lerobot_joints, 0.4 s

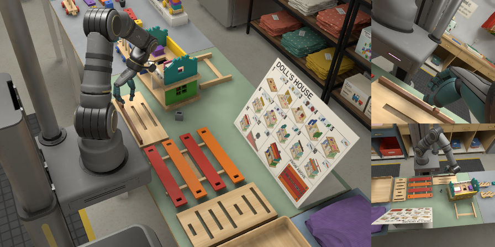R joints -58 32 -13 106 27 79 -139, 223 246 123, -1 -24 -97, -100 9 -1, 17, tips 12 25 105, 20 54 105, 6 54 105. Torso joints 579. Base. Camera -86 -856 1103, 32 64 -70, 90 -44 0
{"j1.pos": -58.2, "j2.pos": 31.5, "j3.pos": -13.2, "j4.pos": 106.1, "j5.pos": 26.8, "j6.pos": 79.4, "j7.pos": -138.9, "grip.pos": 21, "thumb_x.pos": 12.4, "thumb_y.pos": 24.7, "thumb_z.pos": 104.7, "index_x.pos": 19.7, "index_y.pos": 54.4, "index_z.pos": 105.4, "middle_x.pos": 5.9, "middle_y.pos": 54.3, "middle_z.pos": 105.3, "t1.pos": 579.2, "forward.pos": 0.0, "left.pos": 0.0, "turn_left.pos": 0.0}

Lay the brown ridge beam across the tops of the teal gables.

{"j1.pos": -59.0, "j2.pos": 40.2, "j3.pos": -11.9, "j4.pos": 105.3, "j5.pos": 26.7, "j6.pos": 72.9, "j7.pos": -144.6, "grip.pos": 21, "thumb_x.pos": 12.3, "thumb_y.pos": 24.9, "thumb_z.pos": 104.7, "index_x.pos": 19.6, "index_y.pos": 54.5, "index_z.pos": 105.4, "middle_x.pos": 5.9, "middle_y.pos": 53.6, "middle_z.pos": 105.3, "t1.pos": 579.0, "forward.pos": 0.0, "left.pos": -0.1, "turn_left.pos": 0.0}
